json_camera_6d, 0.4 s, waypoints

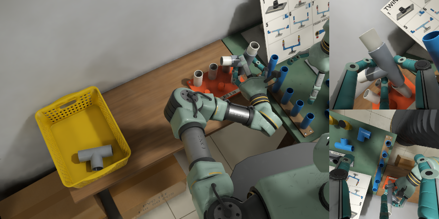R 445 -97 1143, 3 46 89, -96 25 -10, 142, tips 0 -82 147, 71 41 147, -71 41 147. L 270 -164 1290, -18 -85 49, 97 -9 21, 45, tips 0 33 145, 17 -16 144, -31 -17 147. Base. Camera 1223, -3 -46 -89
{"right": {"position": [0.445, -0.097, 1.143], "rotation": [0.263, 0.852, -0.453, -0.965, 0.245, -0.098], "gripper": 0.142, "thumb": [0.000, -0.082, 0.147], "index": [0.071, 0.041, 0.147], "middle": [-0.071, 0.041, 0.147]}, "left": {"position": [0.270, -0.164, 1.290], "rotation": [0.133, -0.516, -0.846, 0.975, -0.087, 0.206], "gripper": 0.045, "thumb": [0.000, 0.033, 0.145], "index": [0.017, -0.016, 0.144], "middle": [-0.031, -0.017, 0.147]}, "base": [0.000, 0.000, 0.000]}

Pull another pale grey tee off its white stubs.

{"right": {"position": [0.444, -0.098, 1.145], "rotation": [0.263, 0.851, -0.455, -0.964, 0.245, -0.098], "gripper": 0.142, "thumb": [0.000, -0.082, 0.147], "index": [0.071, 0.041, 0.147], "middle": [-0.071, 0.041, 0.147]}, "left": {"position": [0.248, -0.165, 1.274], "rotation": [-0.245, -0.464, -0.851, 0.967, -0.182, -0.179], "gripper": 0.030, "thumb": [0.000, 0.007, 0.134], "index": [-0.009, 0.002, 0.126], "middle": [0.006, 0.005, 0.126]}, "base": [0.000, 0.000, 0.001]}
